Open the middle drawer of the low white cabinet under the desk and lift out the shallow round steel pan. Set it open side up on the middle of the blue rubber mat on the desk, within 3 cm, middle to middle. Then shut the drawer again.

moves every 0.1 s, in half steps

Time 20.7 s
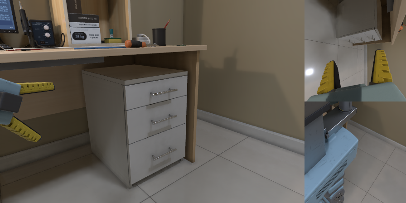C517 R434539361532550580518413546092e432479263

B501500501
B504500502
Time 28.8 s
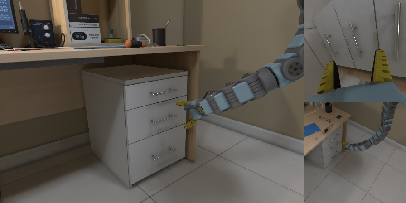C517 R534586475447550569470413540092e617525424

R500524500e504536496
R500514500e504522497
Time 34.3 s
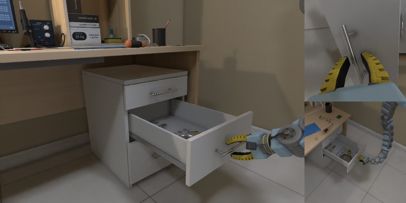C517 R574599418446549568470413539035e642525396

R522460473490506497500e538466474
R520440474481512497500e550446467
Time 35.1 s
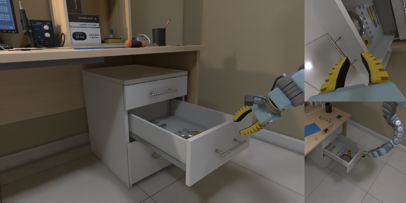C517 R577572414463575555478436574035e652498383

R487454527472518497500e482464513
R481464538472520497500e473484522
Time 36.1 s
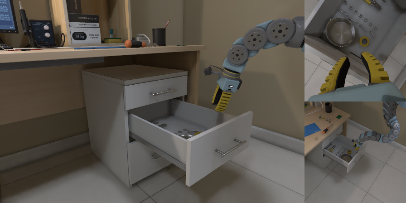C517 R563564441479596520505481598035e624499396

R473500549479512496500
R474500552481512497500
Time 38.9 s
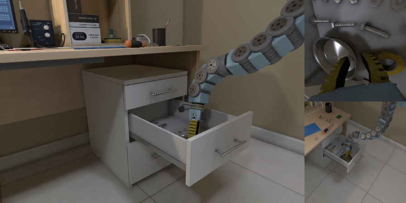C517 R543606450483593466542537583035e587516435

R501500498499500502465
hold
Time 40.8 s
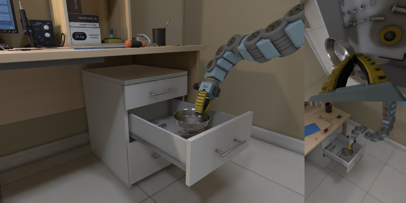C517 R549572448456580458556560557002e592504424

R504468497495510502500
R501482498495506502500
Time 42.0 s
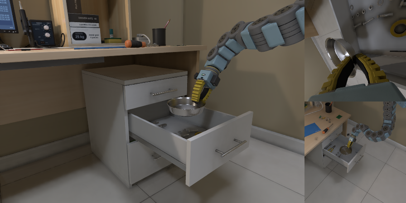C517 R542559444451578462562562548002e590493416

R445434468499512502500
R444434470497512501500
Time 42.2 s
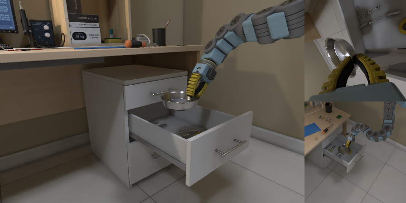C517 R536551440449579465564562545002e589488412

R444436465496512503500e506482470
R442432464498514504500e517498470
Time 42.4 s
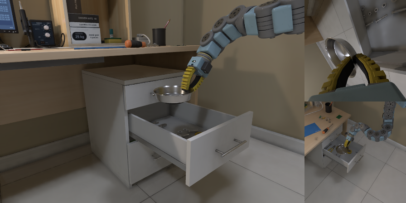C517 R530544437448578466566562542002e589485408

R439426465498514504500e516504477
R434424462498514504500e505508485
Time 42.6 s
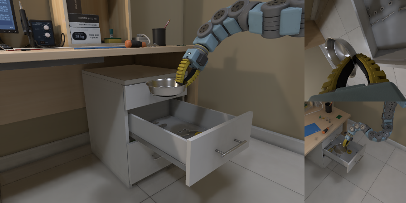C517 R524536433446578469569562538002e590485405

R432420462498516504500e495500484
R434420462498516504500e479478476
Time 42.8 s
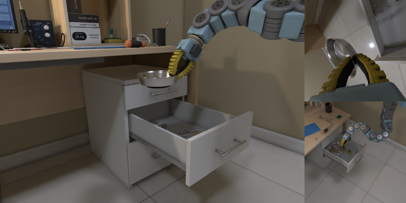C517 R516528428444579473571562534002e589486404

R434422462498514504500e463460471
R432422462498514504500
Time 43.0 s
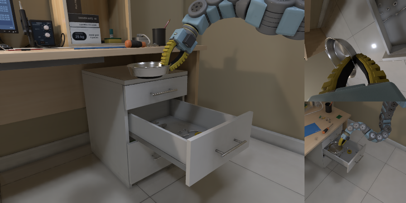C517 R509519424443578476573562530002e585481400

R434420462498516504500
R438422462498516504500
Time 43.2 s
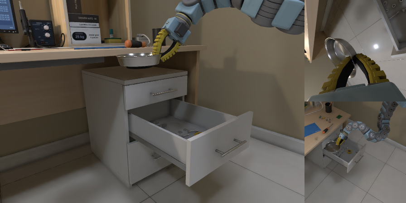C517 R502510420441578480574562525002e580476396

R436422463498514504500
R434422467498514504500
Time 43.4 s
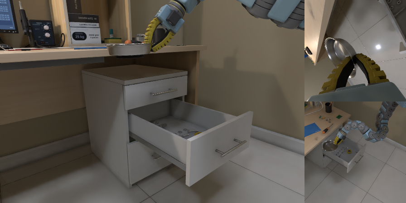C517 R495502416440578483576562521002e575471393

R430422483498518504500
R428426506500520504500
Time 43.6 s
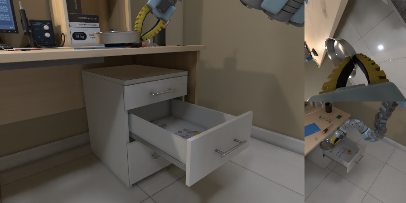C517 R487493413439578488577562515002e569465391

R430444541501520503500
R439460572498520504500
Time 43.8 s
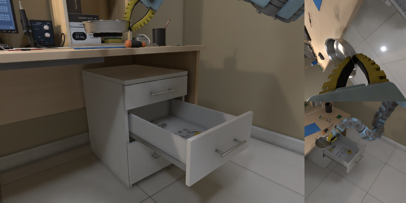C517 R479487417438578493578562509002e562461393

R454480593498520504500
R463492602498518504500
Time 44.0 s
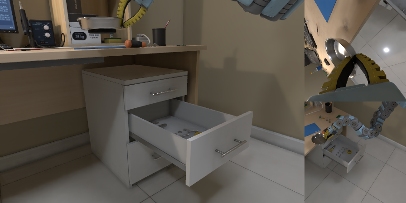C517 R473484427437578498578563503002e556460400

R464498603499516502500
R466500608499518502500
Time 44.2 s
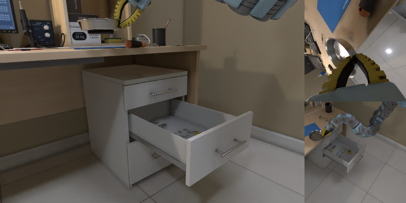C517 R469484438438578502578562498002e551459408

R467502606499518502500
R467500606500516504500
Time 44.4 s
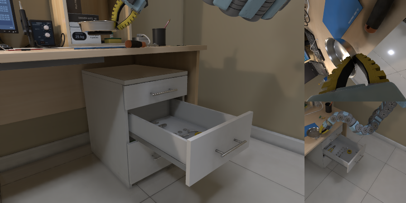C517 R465485449438578506578562492002e547459416

R467498606500516504500
R467500606498516504500
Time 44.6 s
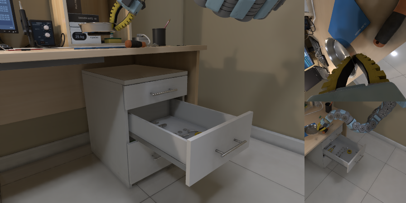C517 R461484461438578510577562487002e544459426

R469508603499516502500
R474520592500514500500
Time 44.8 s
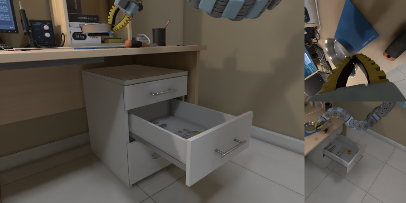C517 R457485472440579514576562482002e541459436

R483542556498508499500
R495556524498502499500
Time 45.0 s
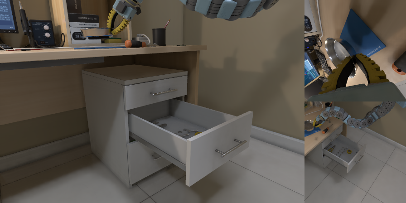C517 R455489479441579516576561479002e539460443

R504552504
R504532502
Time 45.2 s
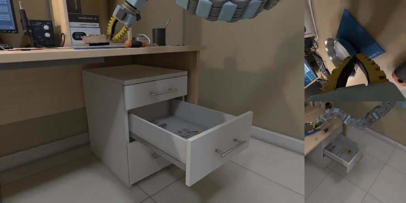C517 R455495479442580516577560479002e540463444

R499512502
R499502502
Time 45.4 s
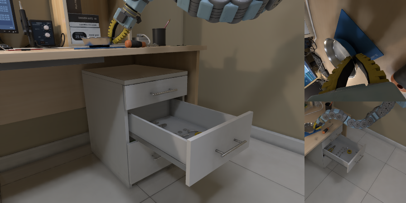C517 R455497480442580516577561479001e541464444

R500500500
hold
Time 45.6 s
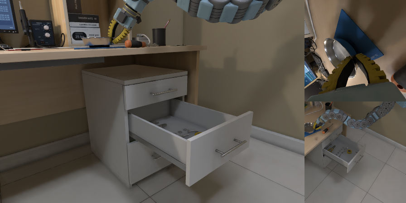C517 R455497480442580516577561479001e541464444

R500500500500500500522
hold
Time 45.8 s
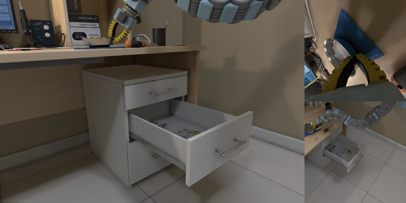C517 R455497480442580516577560479007e541464444

hold
R500502500
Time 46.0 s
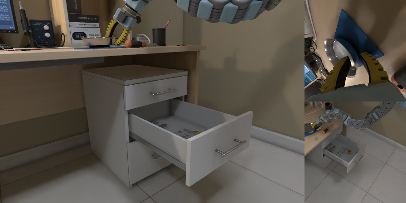C517 R455497480442580516577560479029e541464444

R500498500
R507484499
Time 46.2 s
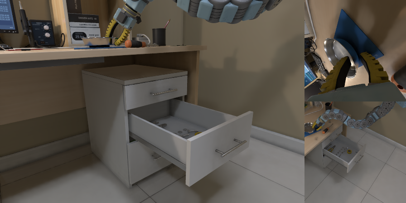C517 R455497480442580516577561479029e541464444

R515468492
R529448479504500500500
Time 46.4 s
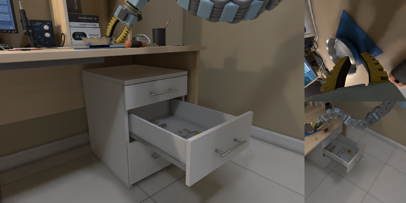C517 R457493479441579515577561479029e541463442

R539442462508496497495
R544464435514492494500
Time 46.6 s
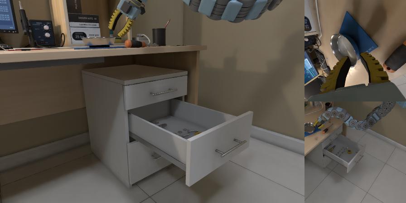C517 R461486475441579517577562482029e542460435

R543490414521490493493
R545504402524488492500
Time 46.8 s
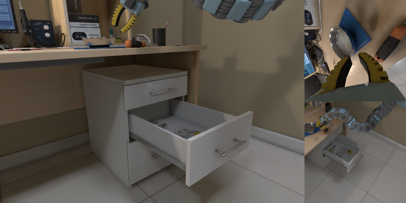C517 R466485466441578520578561490023e545461423

R545506402526488493496
R544504403526488493500
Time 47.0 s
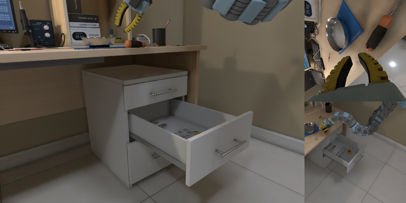C517 R471485456441577524580560500020e549463411

R544508403523490494496
R549520406523490494500
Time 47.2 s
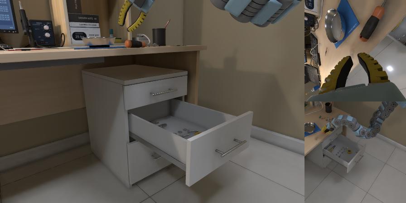C517 R476485445441576528580559508018e555465400

R553528412526488493496
R558540419526488493500
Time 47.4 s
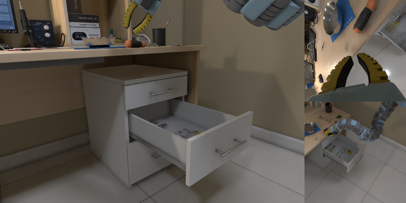C517 R481488435441574532581556517015e563469392

R559552427523488494497
R562562439521490495500
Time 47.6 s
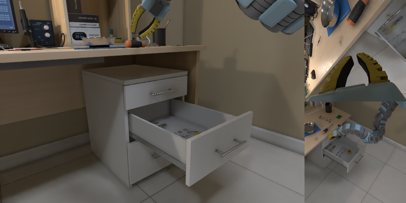C517 R488493427441573536581553526013e572475385

R563568449520490496497
R564576456520492496500
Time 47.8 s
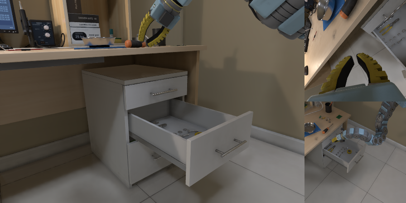C517 R495501422441571539580549533012e582481382

R562576461517492497500
R562576461518492496500
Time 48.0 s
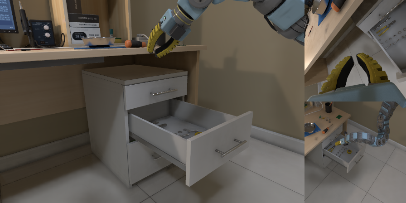C517 R502509417440569541580546539012e592487380

R562574461517492497497
R561576459517490497500
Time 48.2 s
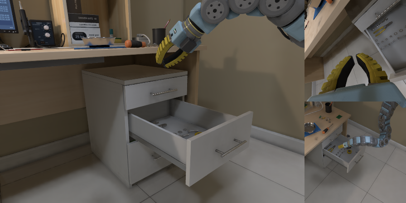C517 R509517413440566544579543544009e602493380

R563576460515490496500
R562576461515490496500
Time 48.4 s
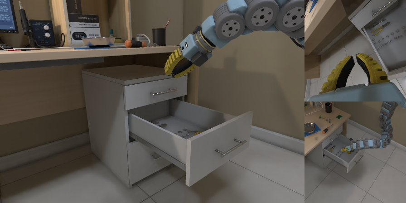C517 R516526409439564546578539550009e611498381

R560574461517490497500
R560574461518492496500
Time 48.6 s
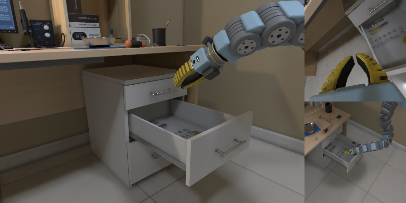C517 R522534404437562548576535555009e619502383

R563576460516492495491
R560576461513490496500
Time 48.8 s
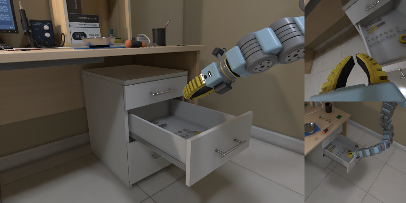C517 R529543400437559550575529559006e625506384

R559578462513490496500
R554582469513492496500
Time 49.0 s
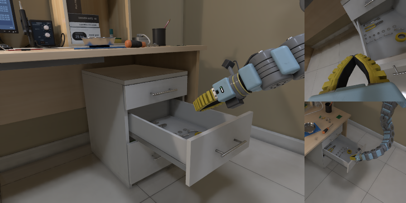C517 R536551396436557551573525564000e629510386

R547588477513492497500
R538594490511492496500
